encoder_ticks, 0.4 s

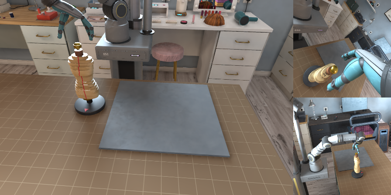R joints 43 39 48 64 1 98 -108, 483 -48 308, 4 -10 -99, -32 94 -11, 81, tips 13 -10 103, 20 89 104, 5 89 105. Torso joints 515. Base. Camera 1105 236 549, -79 -5 -62, -7 100 1
2537,2490,2599,2774,2061,3164,823,81,13,-10,103,20,89,104,5,89,105,515,0,0,2048

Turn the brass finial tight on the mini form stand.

2549,2494,2595,2825,2058,3116,807,48,13,11,104,20,69,106,5,71,105,515,0,0,2048
